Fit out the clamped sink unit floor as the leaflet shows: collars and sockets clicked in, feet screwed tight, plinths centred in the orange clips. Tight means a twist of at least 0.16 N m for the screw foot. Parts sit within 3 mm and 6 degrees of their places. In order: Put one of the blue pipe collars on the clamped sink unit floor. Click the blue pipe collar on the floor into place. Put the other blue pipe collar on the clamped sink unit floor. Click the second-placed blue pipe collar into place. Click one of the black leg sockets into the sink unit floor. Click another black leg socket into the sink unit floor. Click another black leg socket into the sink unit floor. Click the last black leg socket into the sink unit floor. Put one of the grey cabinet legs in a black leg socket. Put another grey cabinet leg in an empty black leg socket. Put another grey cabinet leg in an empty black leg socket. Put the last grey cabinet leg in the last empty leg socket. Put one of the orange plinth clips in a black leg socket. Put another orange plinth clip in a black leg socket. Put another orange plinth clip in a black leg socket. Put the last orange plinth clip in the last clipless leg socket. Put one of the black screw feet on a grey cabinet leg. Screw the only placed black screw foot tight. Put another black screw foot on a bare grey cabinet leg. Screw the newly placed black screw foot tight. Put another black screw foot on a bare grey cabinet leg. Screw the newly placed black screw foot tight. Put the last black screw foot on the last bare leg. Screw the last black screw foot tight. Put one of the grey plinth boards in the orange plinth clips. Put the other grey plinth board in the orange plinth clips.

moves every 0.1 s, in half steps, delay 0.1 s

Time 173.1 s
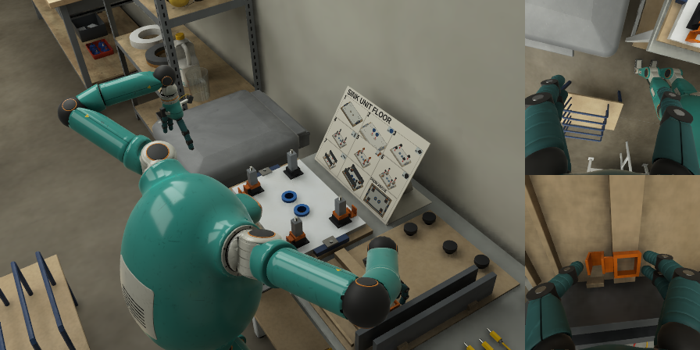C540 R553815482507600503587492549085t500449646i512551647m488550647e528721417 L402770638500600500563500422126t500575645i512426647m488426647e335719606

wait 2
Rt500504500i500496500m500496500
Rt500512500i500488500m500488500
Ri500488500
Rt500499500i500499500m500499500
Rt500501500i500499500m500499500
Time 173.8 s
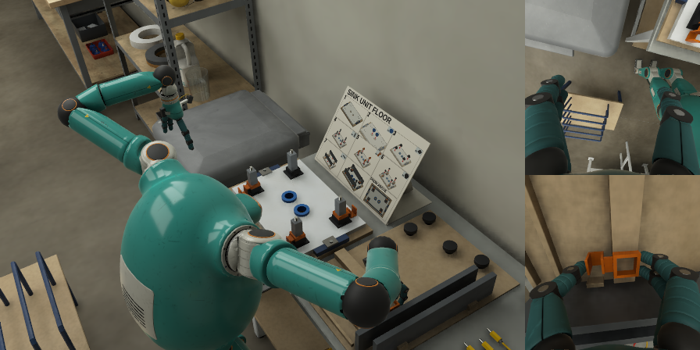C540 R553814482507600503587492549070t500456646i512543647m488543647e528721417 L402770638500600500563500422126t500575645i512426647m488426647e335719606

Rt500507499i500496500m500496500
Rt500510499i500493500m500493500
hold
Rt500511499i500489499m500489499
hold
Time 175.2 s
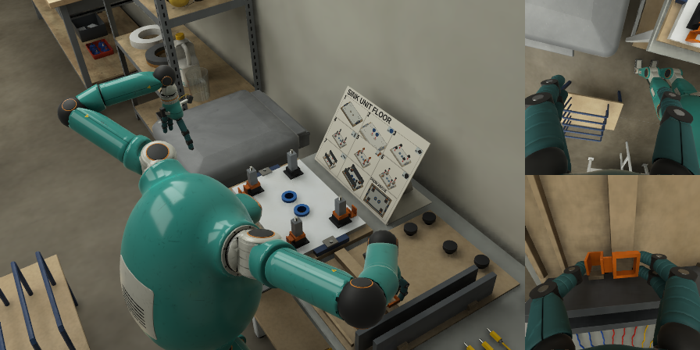C540 R553809482507600503587492549069t500456646i512542647m488542647e526720416 L402770638500600500563500422126t500575645i512426647m488426647e335719606

hold
hold
B501500505
B503501517
B507503534
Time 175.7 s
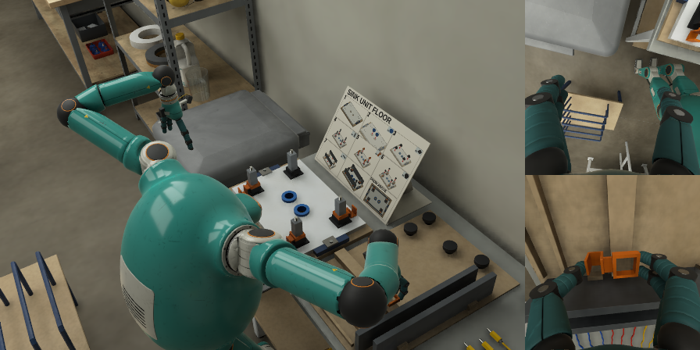C540 R554809485507600503586492551069t500456646i512542647m488542647e529720418 L400770637500600500564500424126t500575645i512426647m488426647e333719605

B510505550
Ri500493500m500494500 B512507561
Rt500516500i500499500m500499500 B513507565
Rt500516500i500502500m500502500 B513506563
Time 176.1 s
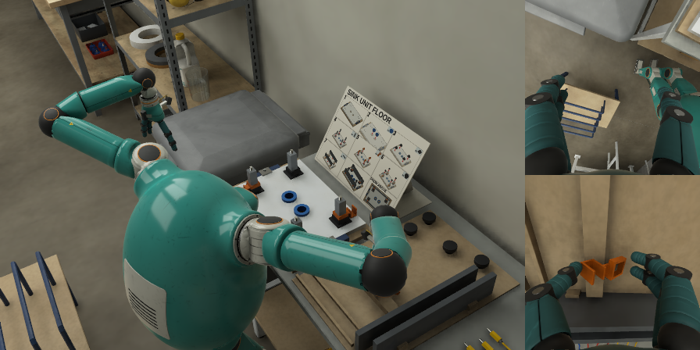C540 R557808507506600503578493563059t500457645i512534646m488534646e540719434 L383770636500600500575500434126t500575645i512426647m488426647e325719596

R503500501500500500500t500499500i500504500m500504500 B499500497
R496494495
hold
hold
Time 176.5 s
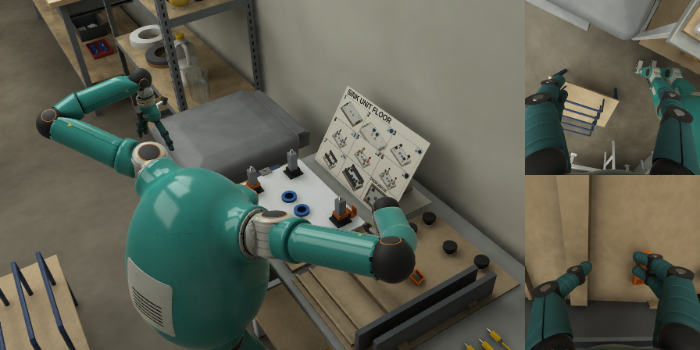C540 R558808509506600504577493564059t500461645i512537646m488537646e545720440 L381770634500600501576500435126t500575645i512426647m488426647e322719593

L505506511
hold
hold
hold
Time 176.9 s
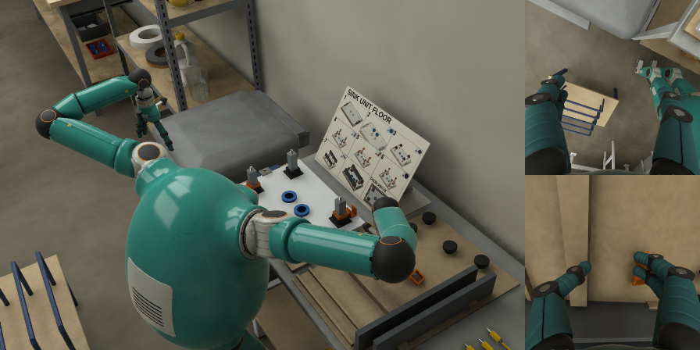C540 R559809510506600503576493564059t500461645i512537646m488537646e545720441 L382770636499600500576500435126t500575645i512426647m488426647e322719592

hold
hold
hold
hold
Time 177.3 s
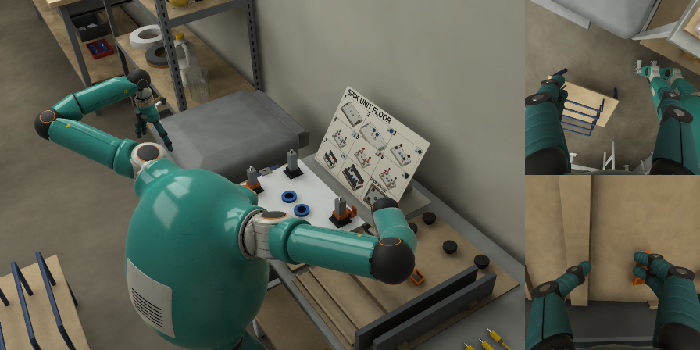C540 R559809510506600503576493564059t500461645i512537646m488537646e545720441 L382770636499600500576500435126t500575645i512426647m488426647e322719592

hold
hold
hold
R502492499
R506482498501500502500
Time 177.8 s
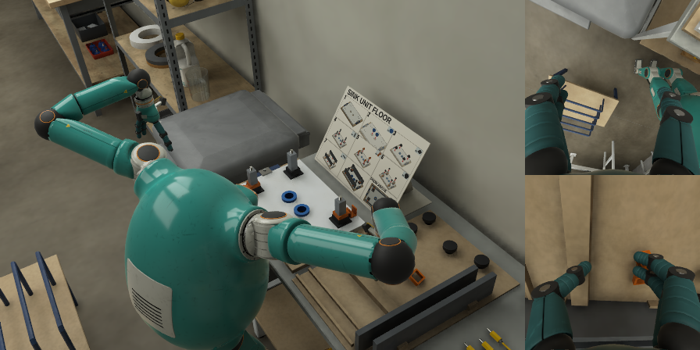C540 R559808510506600503576493564059t500461645i512537646m488537646e545720441 L382770636500600500576500435126t500575645i512426647m488426647e322719592

R527478498504498507500
R551482495510496512500t500504500i500496500m500496500
R575490491514494517500t500503500i500498500m500498500
R588496487514492519500t500506500i500495500m500495500
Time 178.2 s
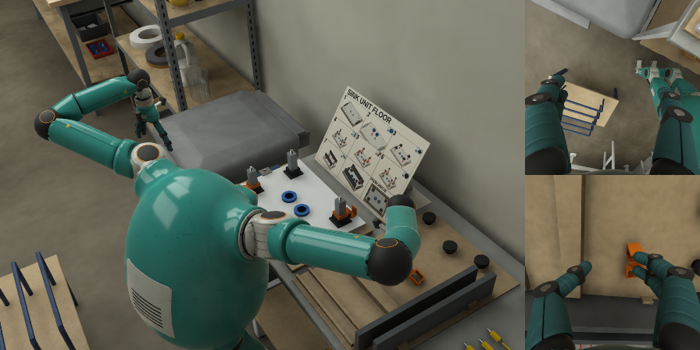C540 R568804509497600510575496566055t500463645i512535646m488535646e543719439 L382770636500600500576500435126t500575645i512426647m488426647e322719592

R582502489514492517500t500501500i500499500m500499500
R567506492510494513500t500505500i500496500m500496500
R539512496507496508500t500500501i500500501m500500501
R516516497t500504500i500497500m500497500
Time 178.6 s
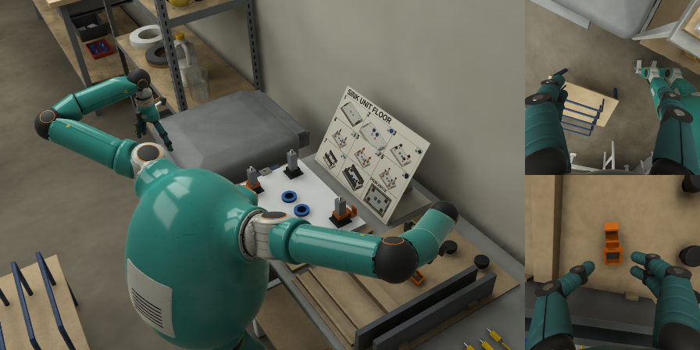C540 R582805508486598517573498569049t500467645i512533646m488533646e547721442 L382770636500600500576500435126t500575645i512426647m488426647e322719592

R504512499500500500500t500499500i500501500m500501500
hold
Ri500501500m500501500
hold
hold
